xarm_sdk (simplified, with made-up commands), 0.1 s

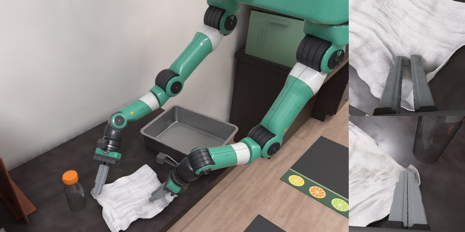R 606 -109 756, 62 42 -67, 56 -83 -1, 0. L 468 25 756, 36 -48 -80, -80 -60 0, 12. Base. Camera 815 588 1524, -50 -66 -56, -80 60 0
right.set_servo_cartesian([605.9, -108.6, 755.6, -179.5, -48.2, 33.6])
right.set_gripper_position(0)
left.set_servo_cartesian([468.4, 25.0, 755.8, -179.9, -36.7, -53.1])
left.set_gripper_position(128)
base.move(0.0, 0.0, 0.0)

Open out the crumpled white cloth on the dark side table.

right.set_servo_cartesian([595.9, -106.7, 752.7, -180.1, -47.9, 33.8])
right.set_gripper_position(52)
left.set_servo_cartesian([453.2, 25.4, 752.9, -180.2, -35.7, -53.9])
left.set_gripper_position(130)
base.move(-0.1, 0.0, 0.0)
